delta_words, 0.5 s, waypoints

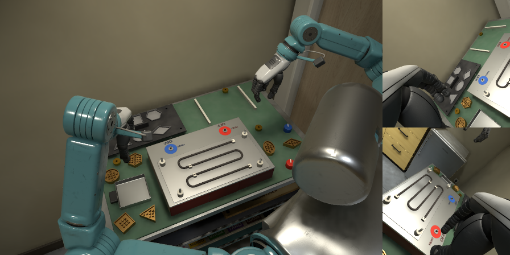R 207 638 717, 0 100 0, -94 0 -35, 13, tips 15 27 124, 15 67 125, 6 43 74. L -166 542 454, 0 100 1, 6 1 -100, 59, tips 15 -10 124, 21 -84 126, 4 -84 125. Base. Camera 1683, -2 73 68, 100 3 0

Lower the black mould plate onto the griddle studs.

R right 0t500500500i500500500m500500500 L right 0 tipaway 0 open 1t500500500i500500500m500500500 B499503377
